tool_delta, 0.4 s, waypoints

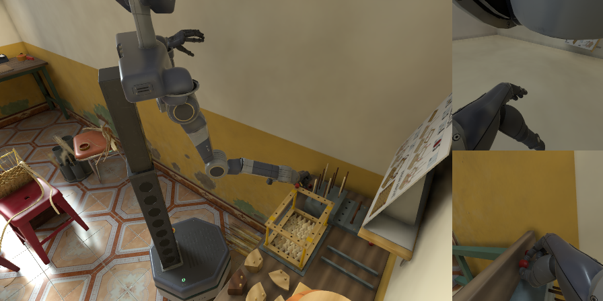R 348 957 892, 54 82 -18, 32 0 95, 6, tips 15 30 124, 16 59 125, 6 44 71, -10 40 63, -21 40 57. L -163 379 1324, 85 45 29, -53 73 42, 96, tips 15 12 123, 21 -106 124, 4 -106 125, -13 -107 122, -28 -104 102. Base. Camera 980, -3 62 79, 100 5 0

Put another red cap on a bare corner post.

R451473431500500500494t501512497i501490497m500500496r500500496l500500497 L500500499 B500500500
